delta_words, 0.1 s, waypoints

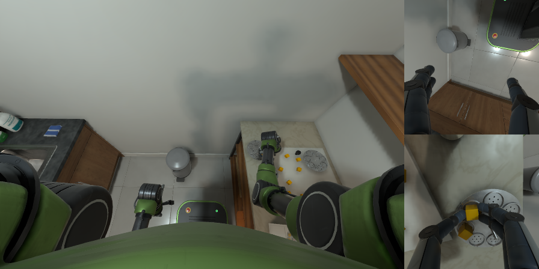R 428 934 373, -6 100 2, -98 -7 19, 20, tips 0 -18 145, 12 19 146, -12 19 147. L -228 868 81, -8 96 28, 4 28 -96, 126, tips 0 75 145, 12 -74 147, -12 -74 147. Base. Camera 1791, 0 87 50, 100 0 0

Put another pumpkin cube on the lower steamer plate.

R up 5 away 1 open 2t500498500i500502500m500502500 L right 0 tipaway 0i500500500m500500500 B500500500
